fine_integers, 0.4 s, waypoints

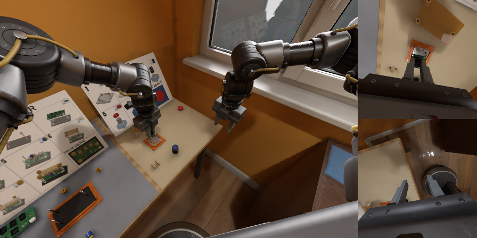R 481 -270 134, 0 0 -100, -82 -57 0, 50. L 548 38 78, 0 0 -100, 68 -74 0, 15. Base. Camera 129 -16 590, 68 -13 -73, -18 -98 0
48066,-27014,13393,-27840,14505,-62,5029,54772,3776,7808,-29240,-11390,-31,1535,0,0,0

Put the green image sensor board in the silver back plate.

48059,-26956,13426,-27843,14505,-59,5029,55398,2889,5040,-29798,-10034,-50,1213,9,0,0
